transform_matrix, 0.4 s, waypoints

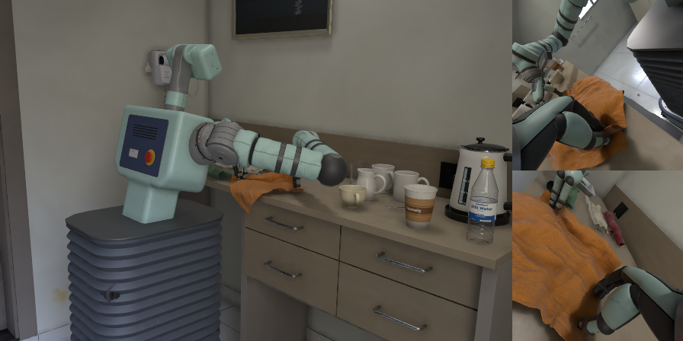R 510 -151 856, 0 0 -100, 66 75 0, 40, tips 12 13 105, 17 65 105, 4 65 105. L 429 75 860, 0 0 -100, 10 100 0, 0, tips 12 -31 106, 17 -41 105, 3 -41 106. Base. Camera -782 -1291 1259, 68 71 -20, 73 -69 2
right matrix: -0.749 0.662 -0.004 0.510 0.662 0.749 0.003 -0.151 0.005 0.000 -1.000 0.856; gripper: 0.040; thumb: 0.012 0.013 0.105; index: 0.017 0.065 0.105; middle: 0.004 0.065 0.105
left matrix: -0.995 0.099 0.002 0.429 0.099 0.995 0.002 0.075 -0.002 0.003 -1.000 0.860; gripper: 0.000; thumb: 0.012 -0.031 0.106; index: 0.017 -0.041 0.105; middle: 0.003 -0.041 0.106
base: 0.000 0.000 0.000

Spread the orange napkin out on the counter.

right matrix: -0.750 0.662 -0.003 0.510 0.662 0.750 0.003 -0.151 0.004 0.000 -1.000 0.851; thumb: 0.012 0.012 0.105
left matrix: -0.995 0.099 0.002 0.429 0.099 0.995 0.003 0.075 -0.001 0.004 -1.000 0.860; thumb: 0.014 -0.051 0.098; index: 0.016 -0.030 0.100; middle: 0.004 -0.035 0.103
